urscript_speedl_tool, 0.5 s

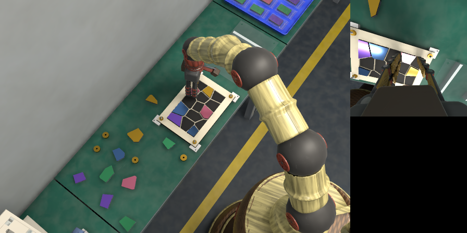R 31 1471 742, 1 100 -1, 31 0 95, 53. Base. Camera 1520, -3 92 39, 100 3 0

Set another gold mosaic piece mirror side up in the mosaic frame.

speedl(in_tool([0.191, -0.103, -0.021, 0.00, 0.01, 0.08]), a=5)
rq_move(153)
set_base([0.000, 0.000, 0.000])
